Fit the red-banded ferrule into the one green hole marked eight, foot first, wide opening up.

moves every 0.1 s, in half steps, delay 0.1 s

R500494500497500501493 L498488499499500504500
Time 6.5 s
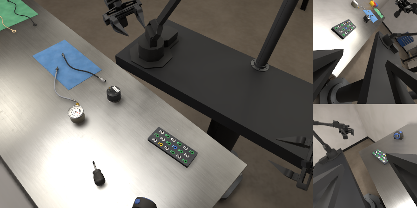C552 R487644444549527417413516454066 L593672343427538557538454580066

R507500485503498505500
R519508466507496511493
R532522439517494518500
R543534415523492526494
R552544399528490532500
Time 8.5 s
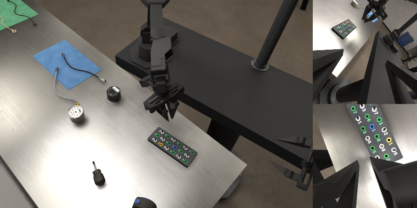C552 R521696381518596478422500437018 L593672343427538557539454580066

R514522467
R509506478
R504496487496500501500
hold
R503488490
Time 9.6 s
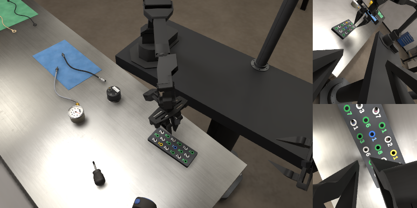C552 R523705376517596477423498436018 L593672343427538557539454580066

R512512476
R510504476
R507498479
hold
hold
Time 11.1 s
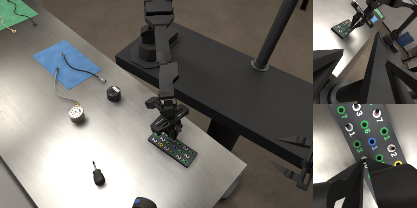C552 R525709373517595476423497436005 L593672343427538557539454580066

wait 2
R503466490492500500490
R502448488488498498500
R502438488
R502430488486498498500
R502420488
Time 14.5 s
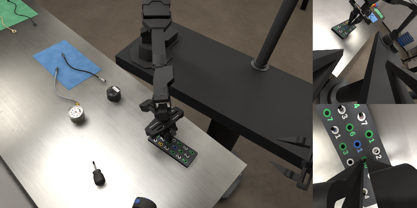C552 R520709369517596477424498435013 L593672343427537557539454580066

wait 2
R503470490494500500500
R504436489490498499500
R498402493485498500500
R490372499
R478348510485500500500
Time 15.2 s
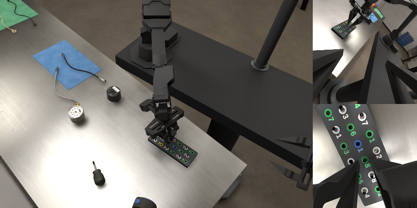C552 R520707370517596477424498435017 L593672343427537557539454580066

R467344525
R465358533490500499500
R467378532
R477406526
R486432517
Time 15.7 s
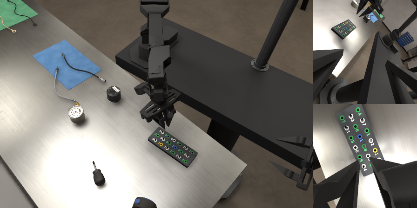C552 R515688375518595476425497434017 L593672343427537557539454580066

hold
hold
R499458504
hold
hold
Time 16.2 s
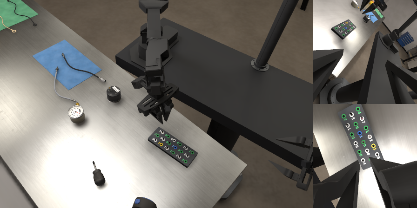C552 R514686376518596476425497434017 L593672343427537557539454580066

hold
hold
hold
hold
hold
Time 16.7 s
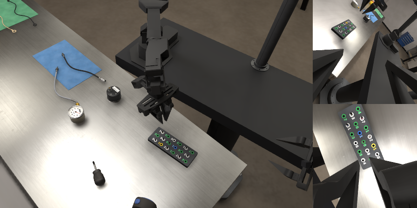C552 R514686376518596476425497434017 L593672343427537557539454580066

done
